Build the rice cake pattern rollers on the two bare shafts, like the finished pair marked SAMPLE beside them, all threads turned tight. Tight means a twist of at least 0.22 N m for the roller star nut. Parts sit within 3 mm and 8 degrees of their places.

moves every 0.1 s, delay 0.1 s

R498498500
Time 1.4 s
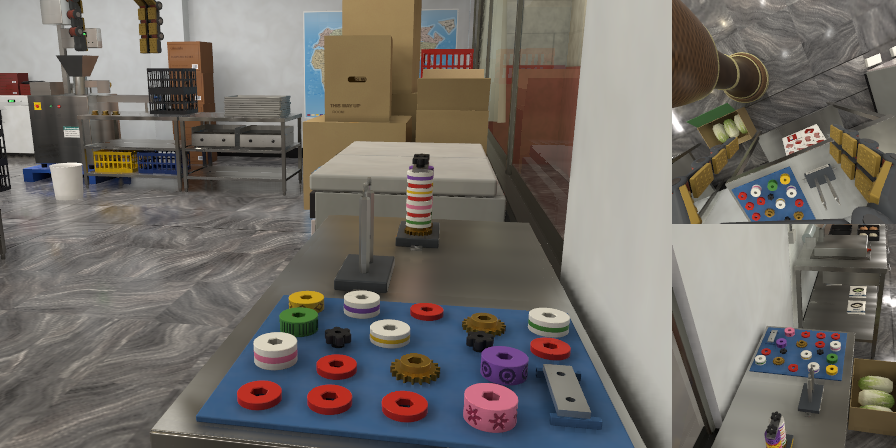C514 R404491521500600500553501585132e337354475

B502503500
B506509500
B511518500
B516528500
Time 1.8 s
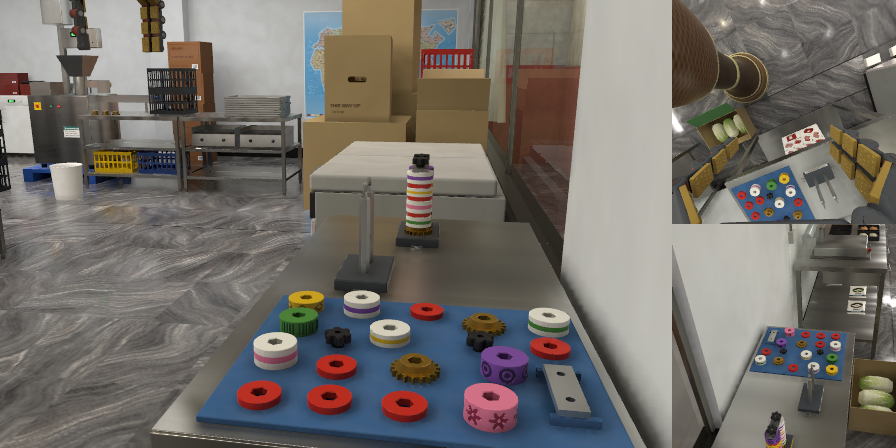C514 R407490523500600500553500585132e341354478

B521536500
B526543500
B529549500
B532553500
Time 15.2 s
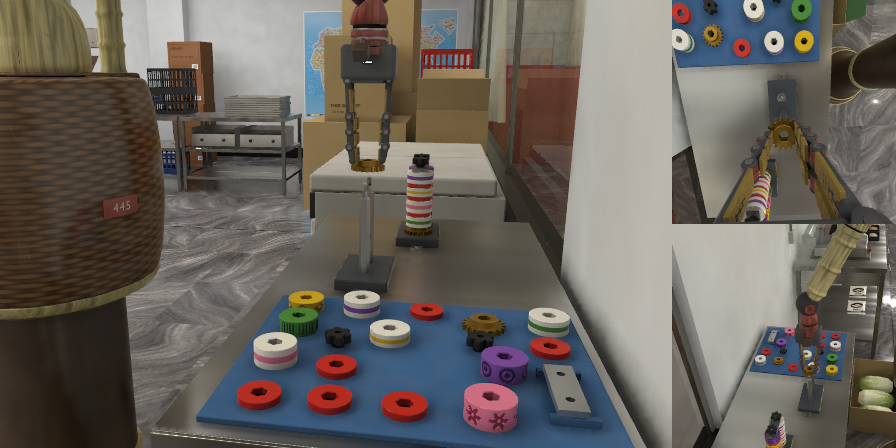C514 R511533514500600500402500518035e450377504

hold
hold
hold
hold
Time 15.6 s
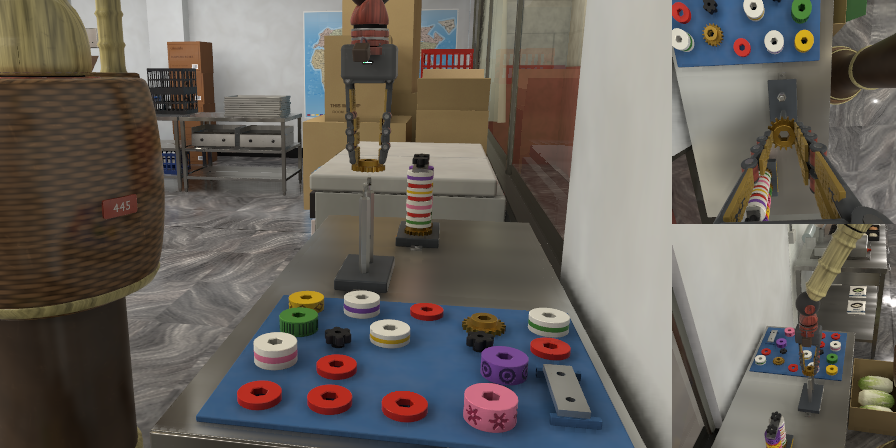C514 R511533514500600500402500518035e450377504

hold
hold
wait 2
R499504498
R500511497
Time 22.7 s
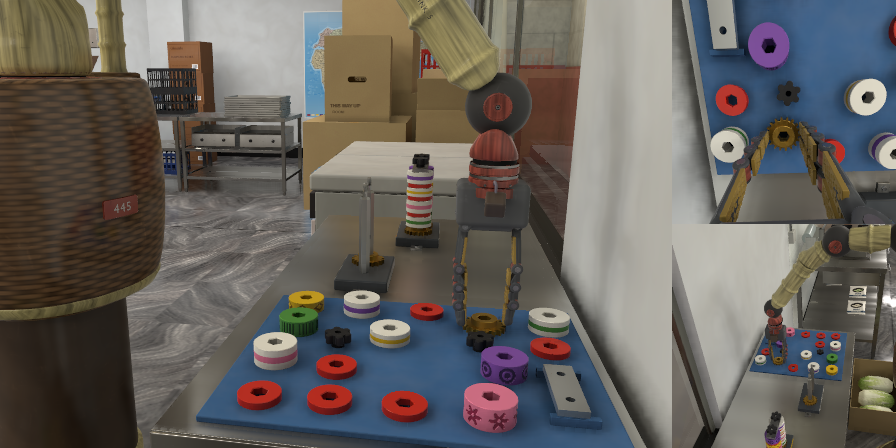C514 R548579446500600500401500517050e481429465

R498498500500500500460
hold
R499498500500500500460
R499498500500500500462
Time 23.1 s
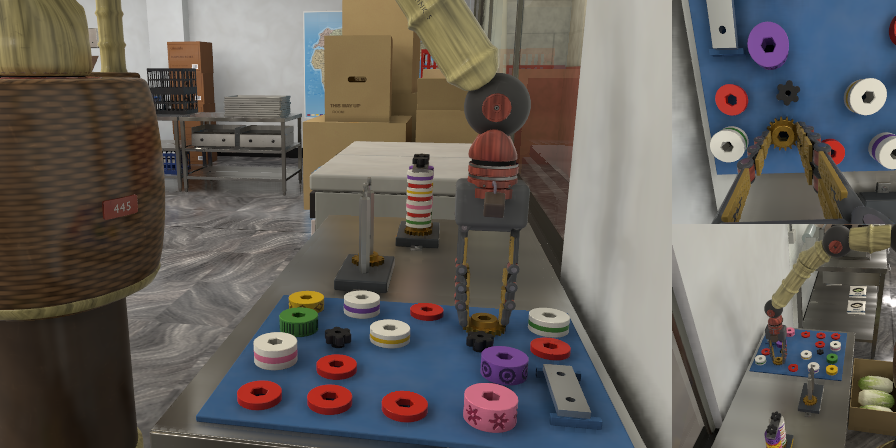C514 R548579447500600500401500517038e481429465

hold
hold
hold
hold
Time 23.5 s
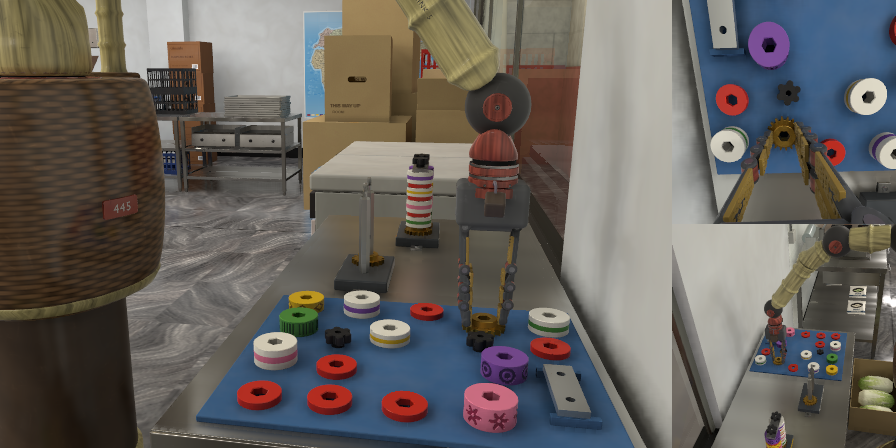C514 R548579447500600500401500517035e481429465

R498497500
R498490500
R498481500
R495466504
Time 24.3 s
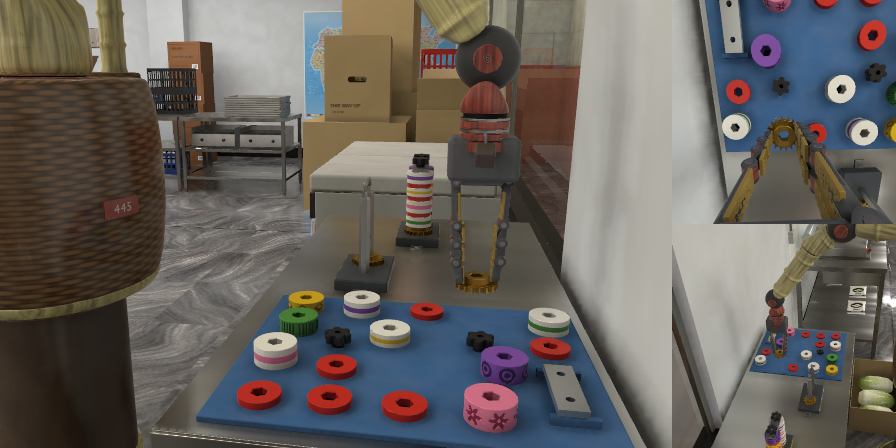C514 R544562452500600500401500517035e475412469

R472465536
R472465535
R471466535501501501500
R471466536
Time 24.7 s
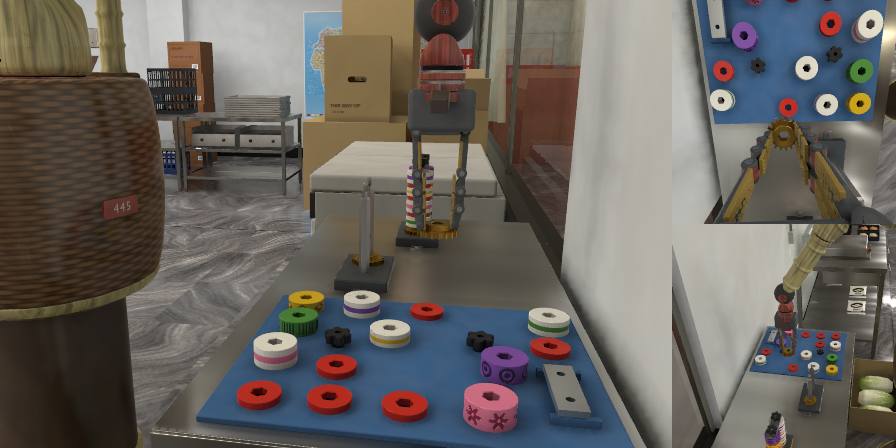C514 R532548467501600500401501517035e467395478

R470468537
R468475539
R468483541
R470491539500501501500
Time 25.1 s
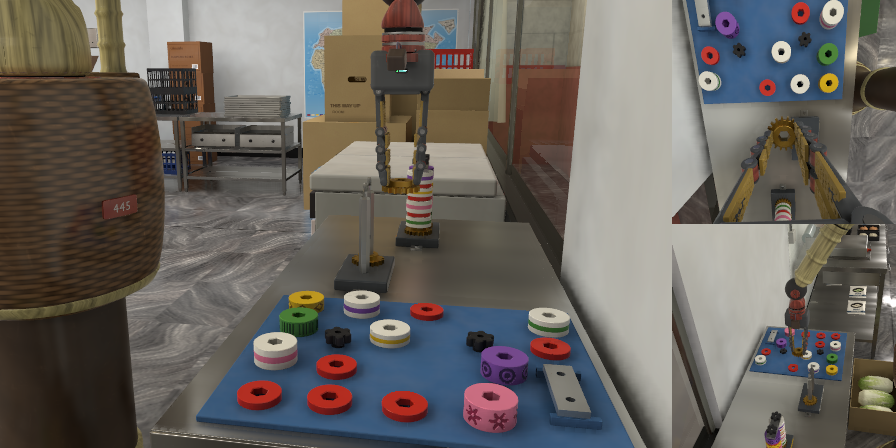C514 R520535484501600500402501517035e456381488

R474497533
R482500522
R489499512501500500500
hold
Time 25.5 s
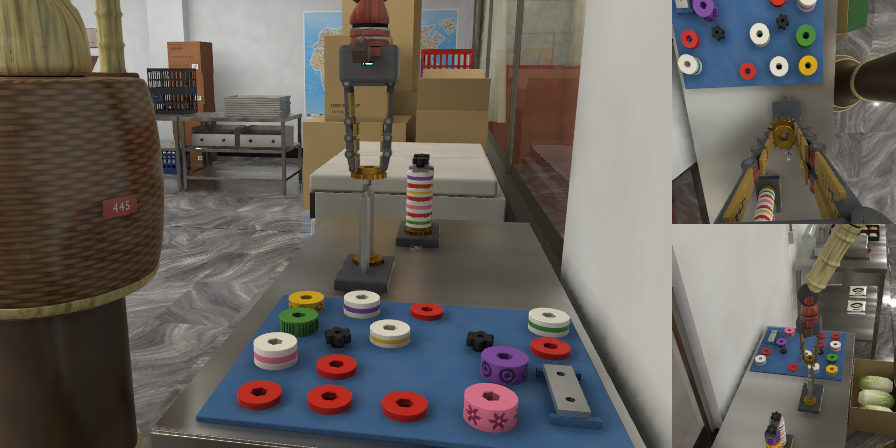C514 R510534499500600499402500518035e450377496

R497498500
hold
hold
hold
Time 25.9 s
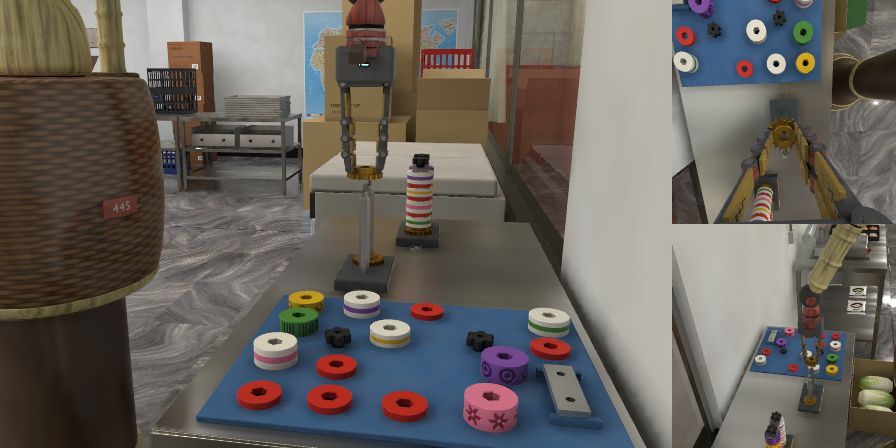C514 R509534499500600500402500518035e450377496

hold
hold
R498497500
hold
hold
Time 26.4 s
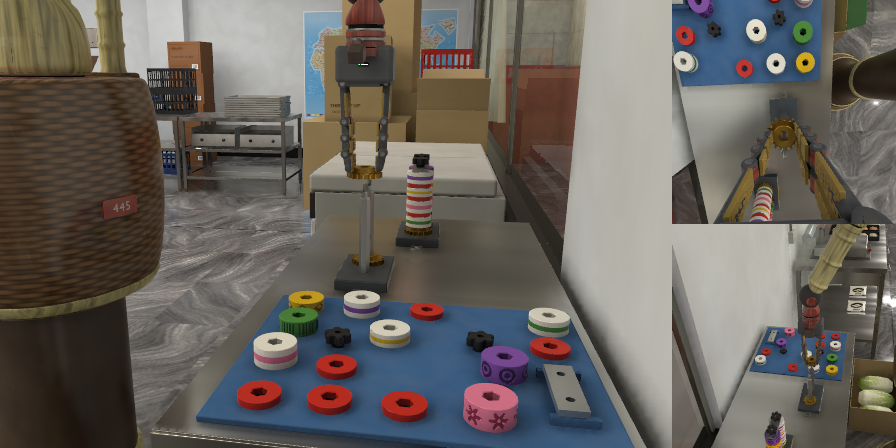C514 R509534499500600500402500518035e449377496

hold
R499504500
R499511500
R499517500
R499519500
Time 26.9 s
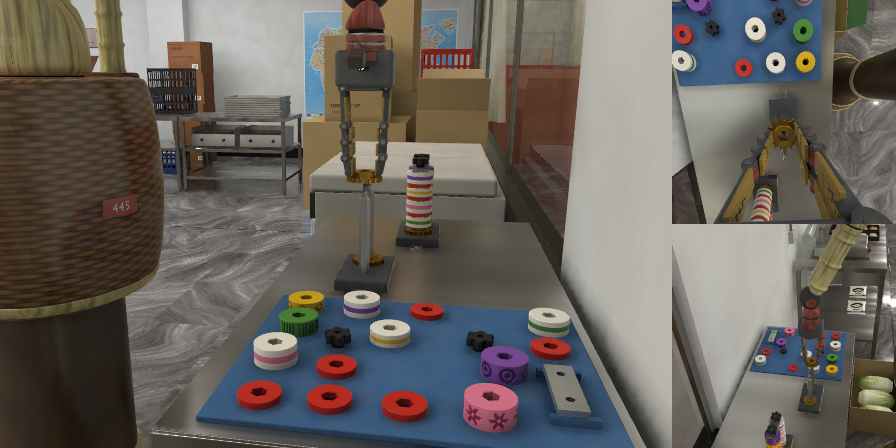C514 R509536499500600500402500518035e451378496

R499517499
R498515499
R498521499
R498530500
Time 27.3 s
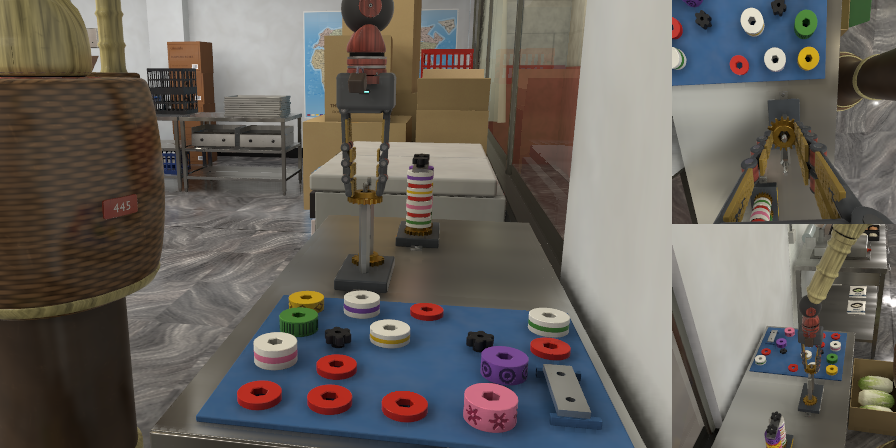C514 R509545499500600500402500518035e456384496

R498537500
R499540500e525533501
R499539499e524534502
R499534499e520531501
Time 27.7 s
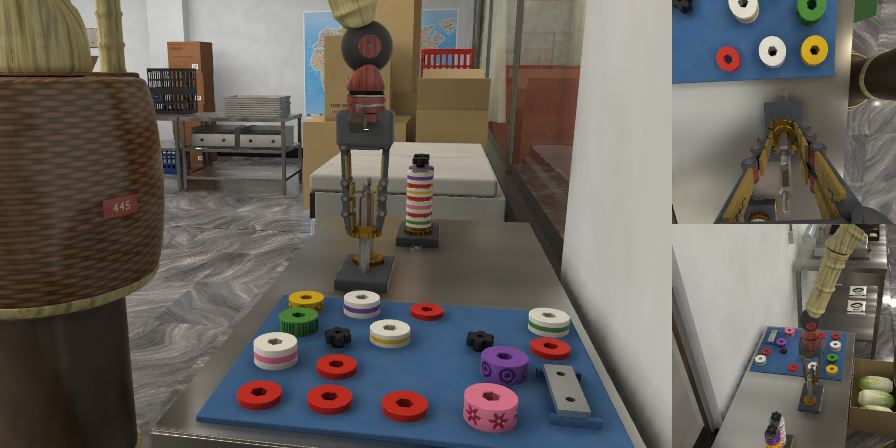C514 R509561500499600500402499518035e465396497

R498523499
R499511500
R498503500
hold
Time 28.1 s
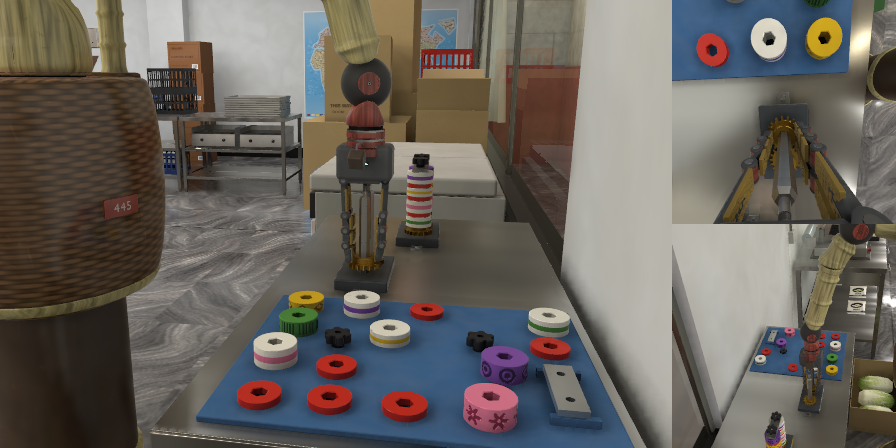C514 R509573499500600500402500518035e470405497

hold
hold
R499499500500500500512
hold
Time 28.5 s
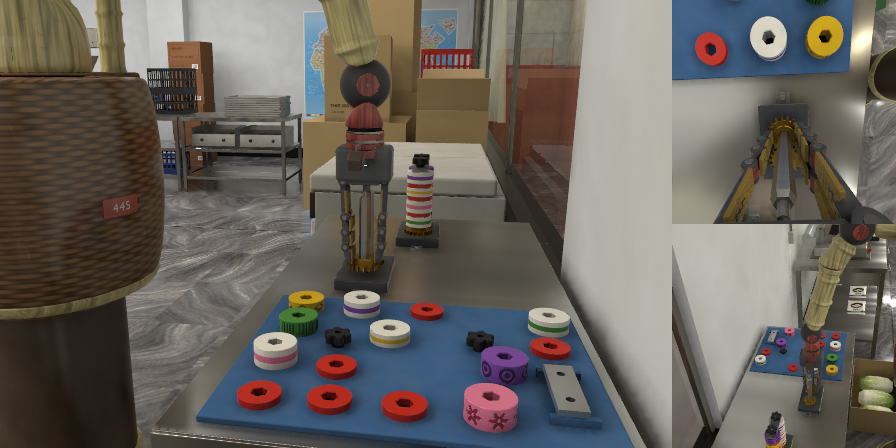C514 R509573499500600500402500518035e470405497

hold
hold
hold
hold
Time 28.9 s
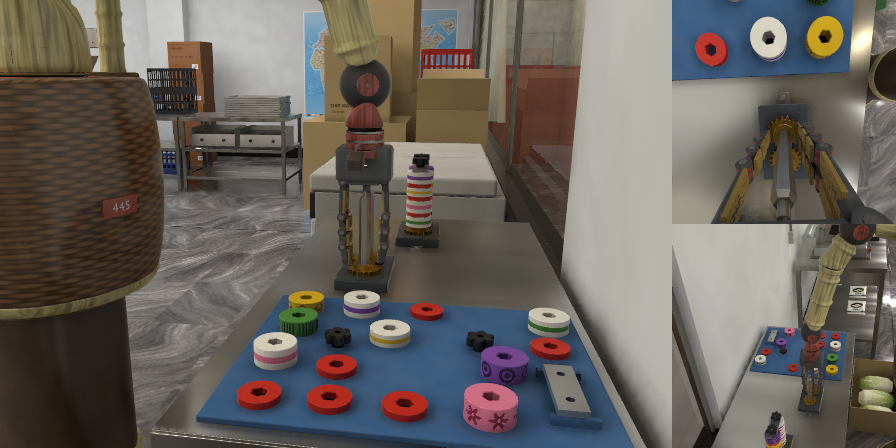C514 R509573499500600500402500518047e470405497

R499495500
R499488500
R498474499
R498459499
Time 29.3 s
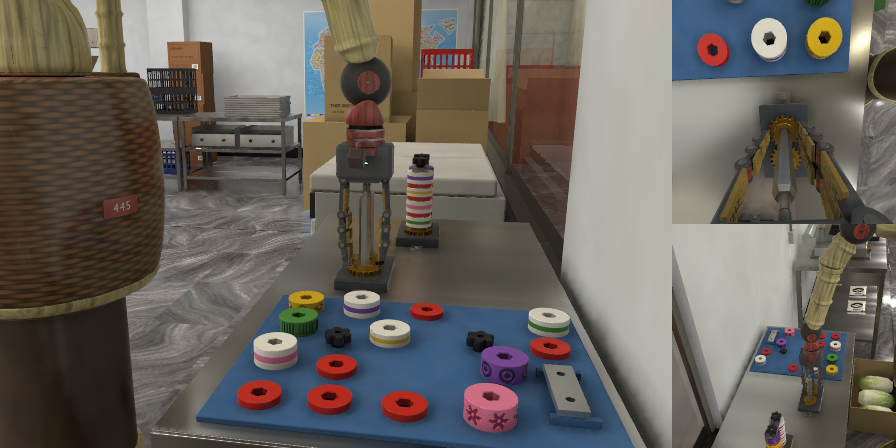C514 R509571500500600500402500518047e469404497

R497449500
R498445500
R497445496500501501500
R495446491500502501500
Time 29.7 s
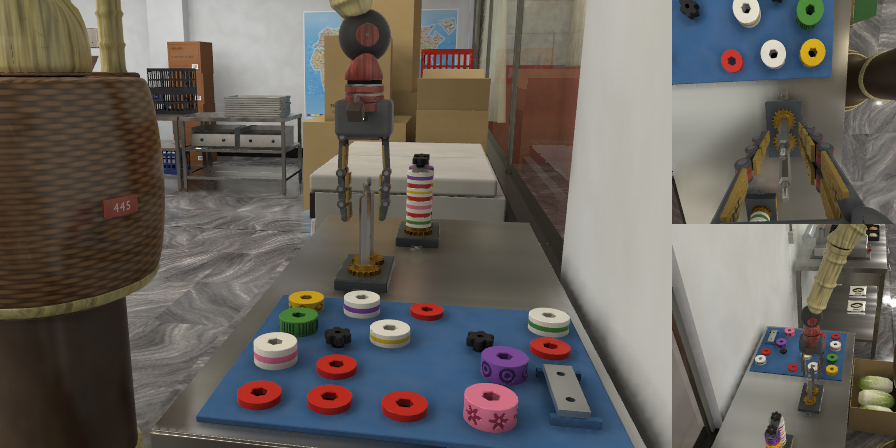C514 R509552500501600500402501518047e460388497

R489461479500504501520
R482484463500507501500
R477506454500509501500
R477519453500510500500
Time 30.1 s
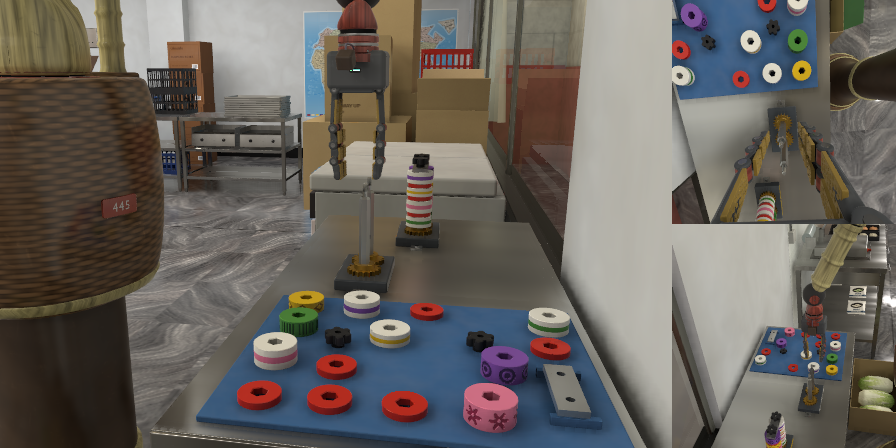C514 R505536491500600500403500525047e450376491

R478525455500510500500
R478527457499510500500
R478528458499509500500
R478529458499509500500
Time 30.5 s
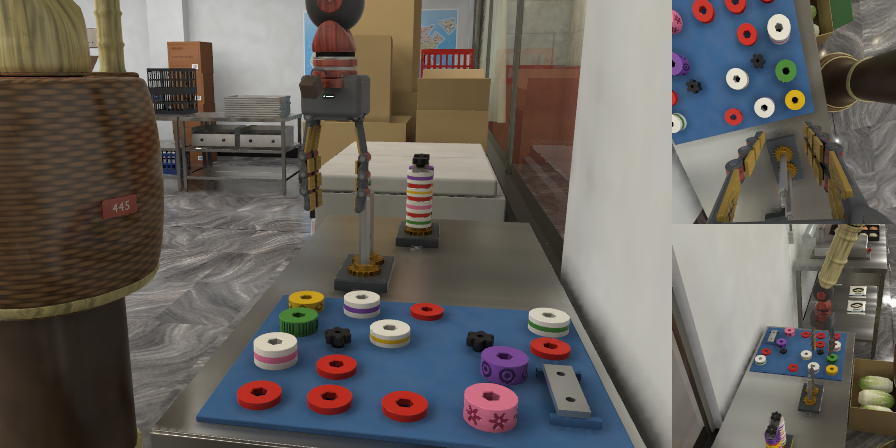C514 R494548469500600501408500540067e452383476

R479530458499510500500
R480531461499510500500
R483530467499507500500
R487529477499504500500
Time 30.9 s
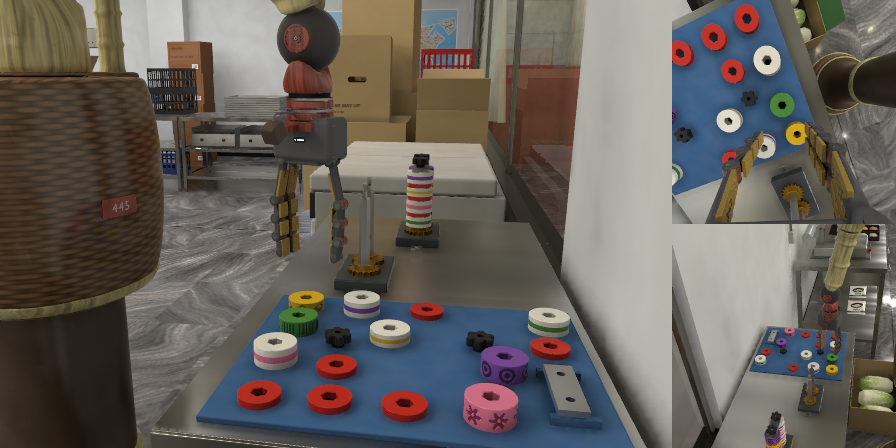C514 R487560454500600501414499551067e455391465

R492523487
R496516494
R498509498
hold
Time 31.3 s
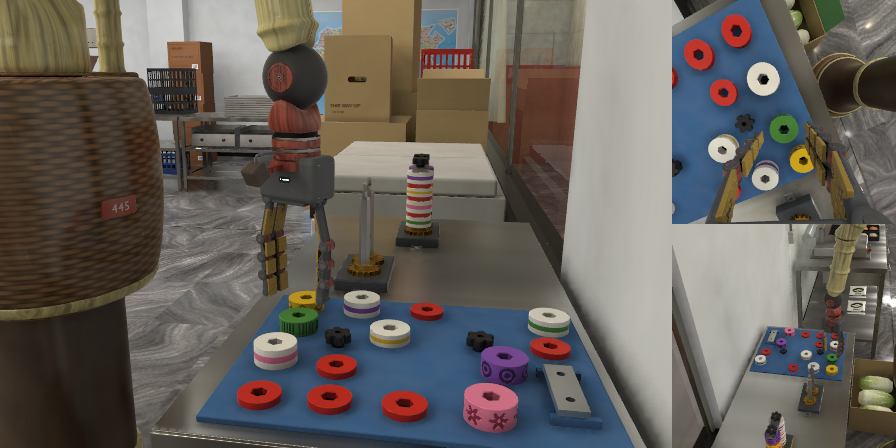C514 R483570447499600500416499554067e458399458

hold
hold
hold
hold
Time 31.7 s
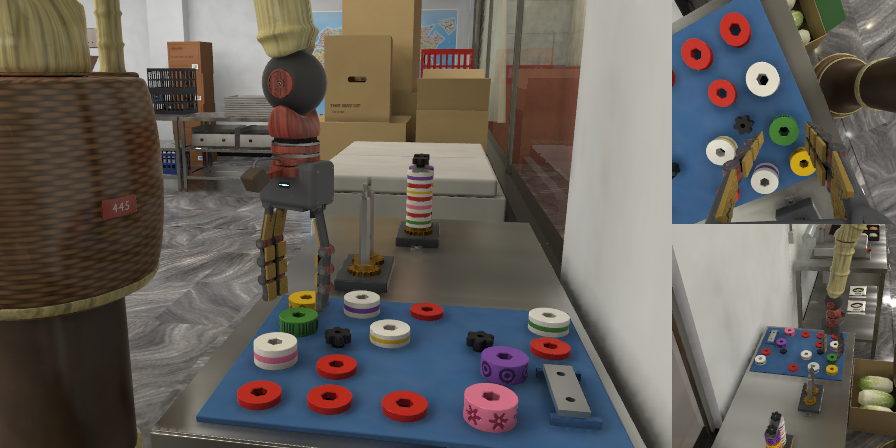C514 R483571447500600500416500554067e458400458

R499499499
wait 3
R499502500
R499506500500500499500
R499512500
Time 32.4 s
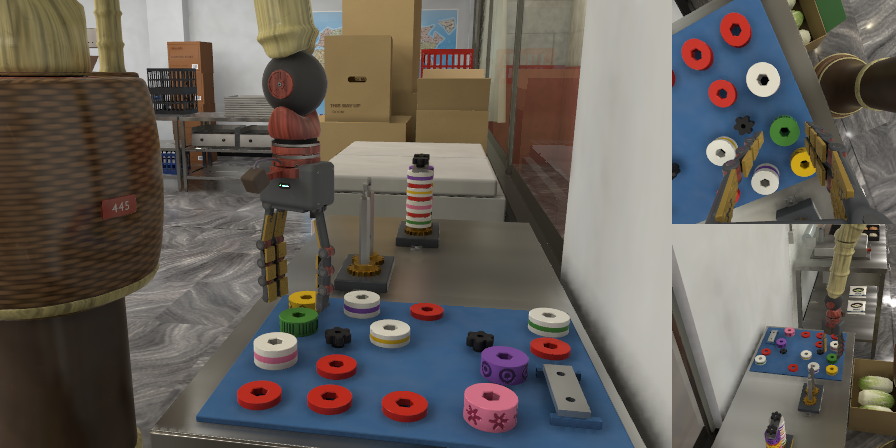C514 R483572447500600500416500554067e458401458

R499514500
R498511500
R499505500
R498502500
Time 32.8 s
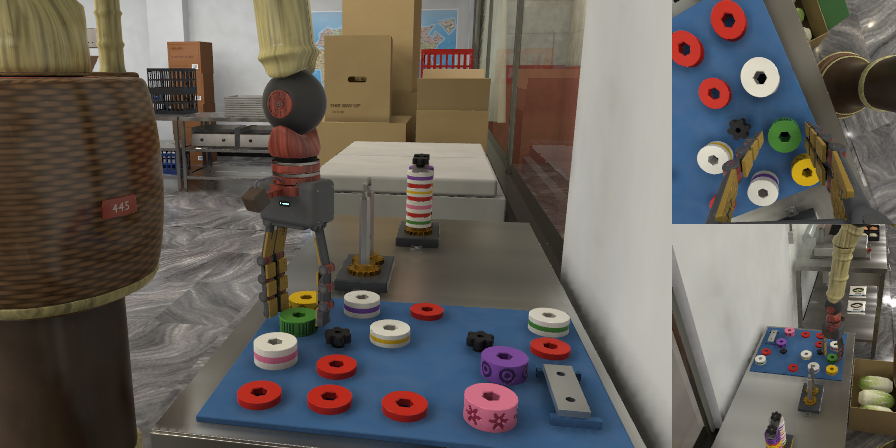C514 R483578447500600500416500554067e461406457

hold
R498498500
R498498500500500500460
R498498500500500500460
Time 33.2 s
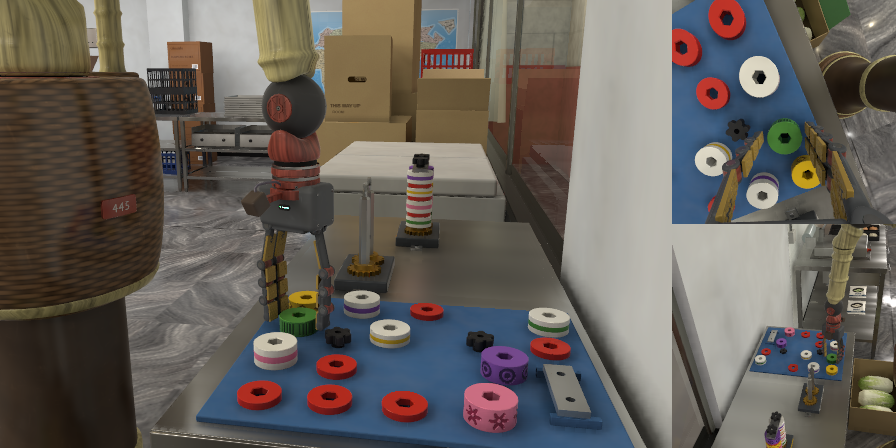C514 R483578447500600500416500554067e461407457

R499499500500500500460
hold
hold
R498498500500500500460
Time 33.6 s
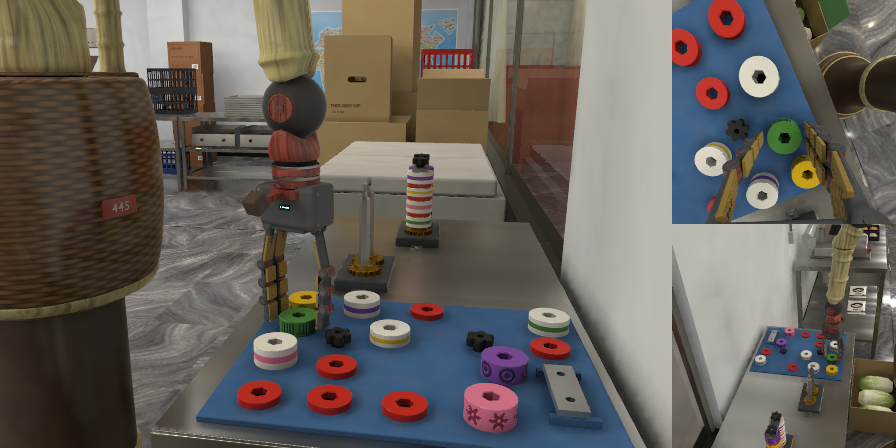C514 R483579447500600500416500554062e461407457

R498498500500500500460
R499498500500500500490
R499498499500500500490
R499498499500500500490
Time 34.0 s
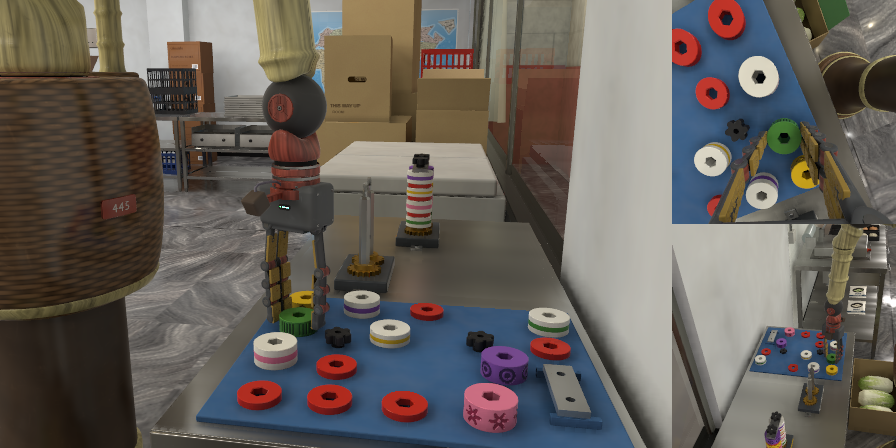C514 R483579447500600500416500554053e461407457

R498497500
R498491500
R499483501
R501469504
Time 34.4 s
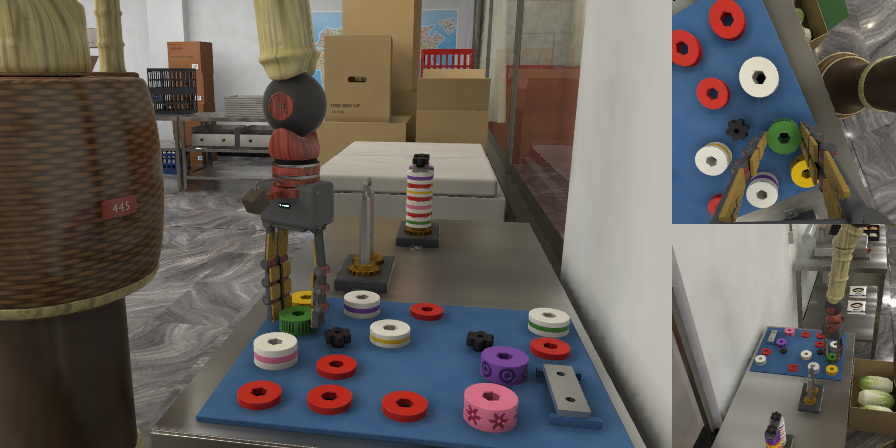C514 R483577447500600500416500554052e460406457

R503458509500499500500
R507456520500496500500
R511460531501494500500
R514463537501493500500
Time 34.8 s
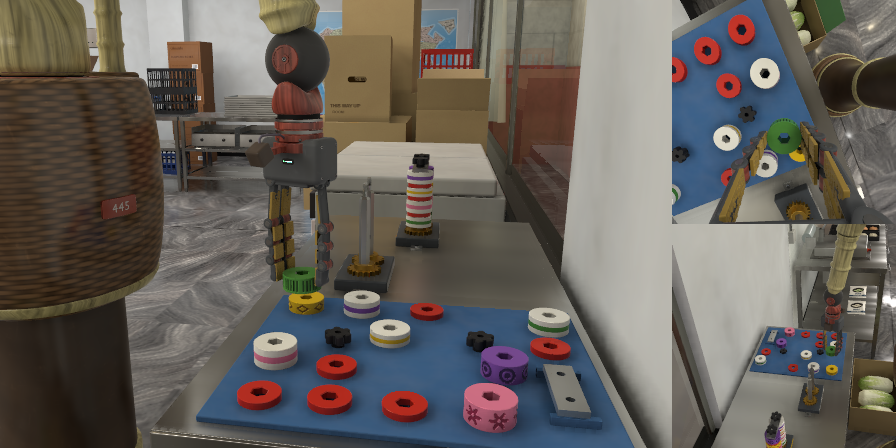C514 R485562451500600499415501552052e455392464

R515464537501492500500
R515464537501492500500
R514464538501493500500
R514466539501493500500
